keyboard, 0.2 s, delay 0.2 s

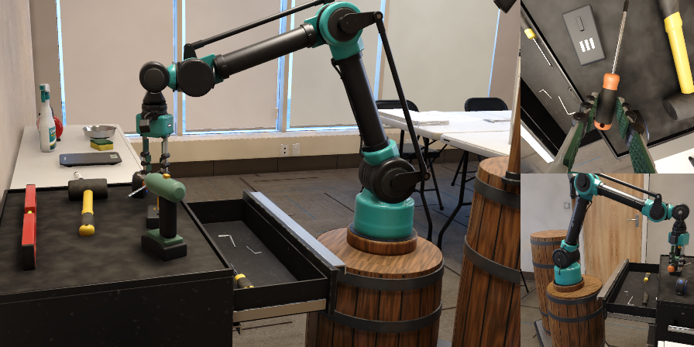R -260 392 1458, 0 100 0, -94 0 34, 32. Camera 604, 1 25 97, 100 -3 0

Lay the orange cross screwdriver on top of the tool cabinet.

> a1 f20 w1 x10
